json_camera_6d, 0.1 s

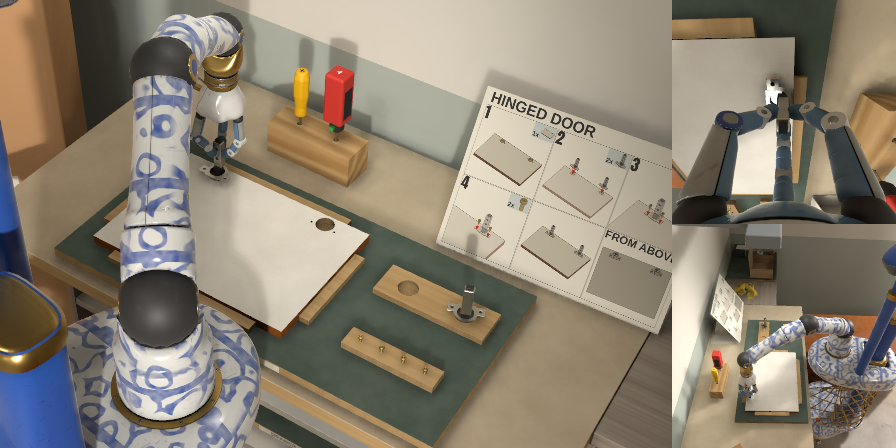R -214 -140 2070, -8 72 68, 89 -26 38, 11, tips 0 -15 146, 12 6 146, -11 6 146. Base. Camera 1411, 4 -73 -68
{"arm": {"position": [-0.214, -0.140, 2.070], "rotation": [-0.448, -0.640, 0.625, 0.891, -0.256, 0.376], "gripper": 0.011, "thumb": [0.000, -0.015, 0.146], "index": [0.012, 0.006, 0.146], "middle": [-0.011, 0.006, 0.146]}, "base": [0.000, 0.000, 0.000]}

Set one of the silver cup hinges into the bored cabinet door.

{"arm": {"position": [-0.214, -0.138, 2.073], "rotation": [-0.448, -0.640, 0.624, 0.891, -0.256, 0.376], "gripper": 0.000, "thumb": [0.001, -0.001, 0.139], "index": [-0.002, -0.007, 0.135], "middle": [0.000, -0.001, 0.140]}, "base": [0.000, 0.000, 0.000]}
